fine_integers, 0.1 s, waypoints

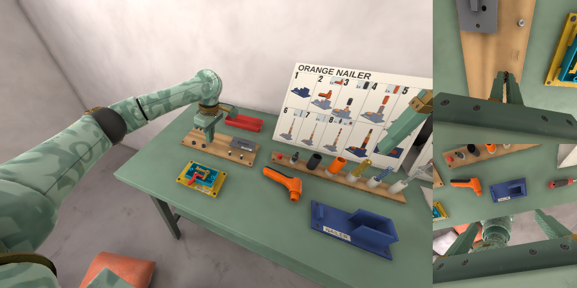R 470 -200 279, -1 -1 -100, 0 -100 1, 110. L 609 239 47, 0 1 -100, -99 16 0, 8. Base. Head 24 43. Camera 200 33 448, 67 29 -69, 40 -92 0
46953,-19957,27922,31364,0,-109,11000,60917,23862,4719,-20323,23903,60,768,0,0,0,4117,7557

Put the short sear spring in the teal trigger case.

46828,-19922,27847,31415,9,0,11000,52312,20060,5645,-21337,23051,70,702,-112,41,2,4043,7530
